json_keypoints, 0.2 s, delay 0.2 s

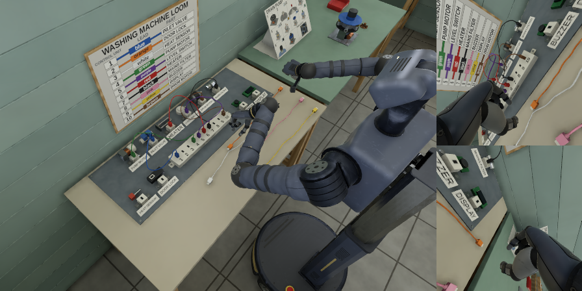R 610 -384 159, 13 -58 -80, 99 15 5, 16, tips 15 25 124, 16 69 125, 6 43 74, -10 40 66, -21 39 59. L 540 70 134, -8 41 -91, -100 -5 6, 16, tips 15 -25 124, 15 -68 125, 6 -44 75, -10 -40 66, -22 -39 59. Base. Camera -22 711 1194, 43 -40 -81, -66 -75 3
{"right": {"points": [594.9, -313.8, 255.8, 592.6, -386.3, 158.6, 627.9, -380.8, 160.2], "thumb": [15.2, 25.2, 124.2], "index": [15.6, 68.5, 125.2], "middle": [6.5, 43.5, 74.2], "ring": [-9.7, 40.3, 66.1], "little": [-21.4, 39.4, 59.2]}, "left": {"points": [548.8, 20.6, 243.5, 521.9, 68.8, 135.5, 557.6, 70.7, 133.4], "thumb": [14.9, -25.2, 124.1], "index": [15.1, -68.1, 125.3], "middle": [6.2, -44.0, 75.0], "ring": [-10.1, -40.2, 66.2], "little": [-21.6, -38.8, 59.3]}, "base": [0.0, 0.0, 0.000]}

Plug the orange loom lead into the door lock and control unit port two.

{"right": {"points": [633.4, -310.4, 186.4, 635.4, -396.8, 101.1, 670.8, -389.4, 102.1], "thumb": [15.2, 25.7, 124.2], "index": [15.5, 68.4, 125.1], "middle": [6.5, 43.5, 74.4], "ring": [-9.7, 40.2, 66.0], "little": [-21.2, 39.5, 59.3]}, "left": {"points": [568.7, 1.0, 186.9, 535.3, 73.9, 95.8, 570.6, 79.8, 94.6], "thumb": [14.8, -25.3, 124.1], "index": [14.6, -68.8, 125.3], "middle": [6.1, -44.0, 74.9], "ring": [-10.1, -40.2, 66.0], "little": [-21.0, -39.0, 59.1]}}
